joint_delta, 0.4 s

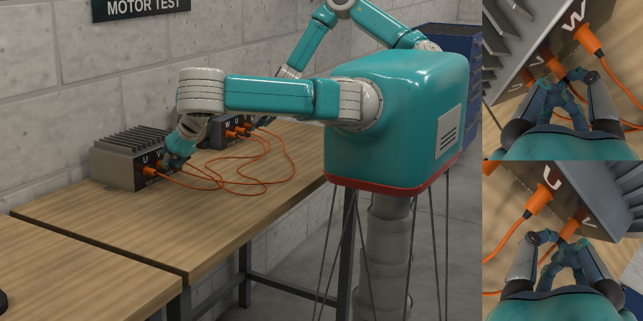R joints 124 32 -138 106 65 -29 -159, 542 -143 50, 53 3 -84, 7 -100 0, 2, tips 0 -15 122, -12 0 96, 0 0 116, 17 0 76. L joints 82 77 -92 118 -124 56 -14, 515 326 51, 54 2 -84, 5 -100 1, 2, tips 0 17 122, -12 0 96, 0 1 116, 17 0 76. Torso joints 419. Base. Camera -494 1421 600, 54 -77 -34, -82 -58 1

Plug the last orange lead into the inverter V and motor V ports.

R502499503503498498505498t500505497i493500487m500490493r500500503 L498499501503497501505520t500515500i494500488m500490502r500500504
